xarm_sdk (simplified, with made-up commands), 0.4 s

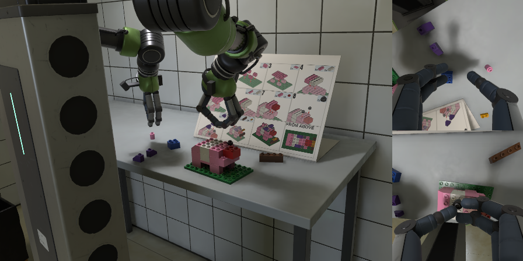R 288 -34 854, 8 11 -99, 26 -96 -9, 1, tips 0 -9 130, 12 14 131, -12 4 128. L 256 222 836, 0 0 -100, 37 93 0, 32, tips 0 25 146, 12 -24 147, -12 -24 147. Base. Camera -352 -663 1138, 63 71 -31, 73 -68 -6
right.set_servo_cartesian([288.5, -33.9, 854.3, -174.8, -6.0, 14.7])
right.set_gripper_position(5)
right.move_thumb(0.0, -9.3, 129.8)
right.move_index(11.5, 13.6, 131.0)
right.move_middle(-11.5, 3.7, 128.2)
left.set_servo_cartesian([256.4, 222.4, 836.0, 179.8, -0.1, 158.4])
left.set_gripper_position(213)
left.move_thumb(0.0, 24.7, 145.7)
left.move_index(11.5, -24.0, 146.6)
left.move_middle(-11.5, -23.9, 146.8)
base.move(0.0, 0.0, 0.0)

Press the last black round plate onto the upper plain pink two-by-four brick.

right.set_servo_cartesian([288.0, -33.4, 854.3, -174.9, -6.0, 14.7])
right.set_gripper_position(0)
right.move_thumb(0.0, -3.3, 126.5)
right.move_index(11.5, 3.7, 125.3)
right.move_middle(-11.5, 3.4, 128.0)
left.set_servo_cartesian([256.1, 222.9, 835.9, 179.9, -0.2, 158.4])
left.move_thumb(0.0, 25.0, 145.8)
left.move_index(11.5, -24.3, 147.4)
left.move_middle(-11.5, -23.6, 147.0)
base.move(-30.9, 12.6, -9.2)
